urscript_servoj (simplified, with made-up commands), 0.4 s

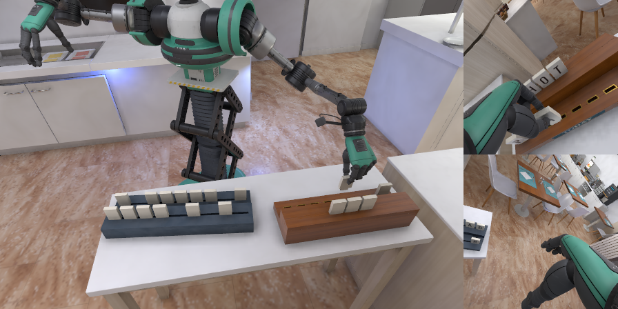R joints 109 62 -74 113 -99 92 -130, 462 -220 466, 0 0 -100, 100 0 0, 96, tips 15 -12 123, 21 106 124, 4 106 125, -13 107 122, -28 104 102. L joints -23 43 50 89 50 -62 -3, 310 687 123, 2 1 -100, -85 -53 -2, 2, tips 15 -33 124, 17 -55 126, 7 -45 63, -10 -43 56, -22 -42 51. Torso joints 338. Base. Camera 985 608 731, -69 -33 -64, -40 92 -4
right: servoj([1.9077, 1.0880, -1.2925, 1.9787, -1.7297, 1.6037, -2.2765])
right: rq_move(0)
right: set_thumb([0.015, -0.012, 0.123])
right: set_index([0.021, 0.106, 0.124])
right: set_middle([0.004, 0.106, 0.125])
right: set_ring([-0.013, 0.107, 0.122])
right: set_little([-0.028, 0.104, 0.102])
left: servoj([-0.4044, 0.7557, 0.8654, 1.5594, 0.8748, -1.0868, -0.0597])
left: rq_move(250)
left: set_thumb([0.015, -0.033, 0.124])
left: set_index([0.017, -0.055, 0.126])
left: set_middle([0.007, -0.045, 0.063])
left: set_ring([-0.010, -0.043, 0.056])
left: set_little([-0.022, -0.042, 0.051])
set_torso([0.338])
set_base([0.000, 0.000, 0.0000])

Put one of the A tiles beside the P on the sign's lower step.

left: servoj([-0.3394, 0.8451, 0.8908, 1.2346, 0.9930, -1.0047, -0.3011])
left: rq_move(255)
left: set_thumb([0.017, -0.045, 0.121])
left: set_index([0.018, -0.044, 0.122])
left: set_ring([-0.010, -0.042, 0.056])
left: set_little([-0.021, -0.042, 0.051])
set_base([0.000, 0.000, -0.0001])
